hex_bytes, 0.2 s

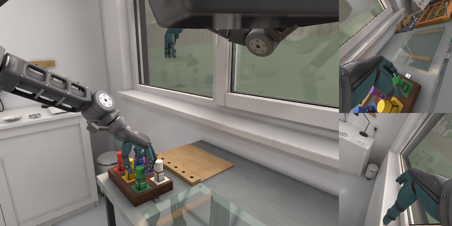R 6 11 1035, 0 100 0, -27 0 96, 96, tips 15 -12 123, 21 106 124, 4 106 125, -13 107 122. L -104 336 592, 0 100 0, -100 -1 -7, 33, tips 15 -23 125, 24 -71 125, 7 -70 125, -10 -40 66. Camera 432, -1 27 96, 100 3 0

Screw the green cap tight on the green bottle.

80080080080080080000080080080080080080080080080080080080080180580280380449AA85800800800800800800800800800800800800
